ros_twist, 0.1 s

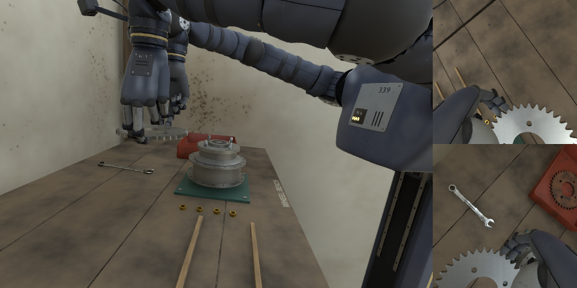R 645 -33 176, 10 61 -78, -11 -77 -62, 63, tips 15 9 124, 24 87 125, 6 86 125, -10 40 66, -21 39 59. L 658 70 177, -8 -62 -78, -12 -77 63, 63, tips 15 -9 125, 24 -86 125, 6 -87 125, -10 -40 66, -21 -39 60. Base. Camera 572 515 246, -12 -96 -23, -99 11 8

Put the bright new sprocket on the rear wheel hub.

right_twist: {linear: {x: -0.146, y: -0.052, z: 0.026}, angular: {x: 0.03, y: -0.01, z: -0.15}}
right_gripper: {position: 0.048}
right_thumb: {thumb_x: 0.000, thumb_y: 0.000, thumb_z: 0.000}
right_index: {index_x: 0.000, index_y: 0.000, index_z: 0.000}
right_middle: {middle_x: 0.000, middle_y: 0.000, middle_z: 0.000}
right_ring: {ring_x: 0.000, ring_y: 0.000, ring_z: 0.000}
right_little: {little_x: 0.000, little_y: 0.000, little_z: 0.000}
left_twist: {linear: {x: -0.136, y: -0.052, z: 0.034}, angular: {x: -0.02, y: -0.03, z: -0.19}}
left_gripper: {position: 0.047}
left_thumb: {thumb_x: 0.000, thumb_y: 0.000, thumb_z: 0.000}
left_index: {index_x: 0.000, index_y: 0.000, index_z: 0.000}
left_middle: {middle_x: 0.000, middle_y: 0.000, middle_z: 0.000}
left_ring: {ring_x: 0.000, ring_y: 0.000, ring_z: 0.000}
left_little: {little_x: 0.000, little_y: 0.000, little_z: 0.000}
cmd_vel: {linear: {x: 0.000, y: 0.000}, angular: {z: 0.00}}
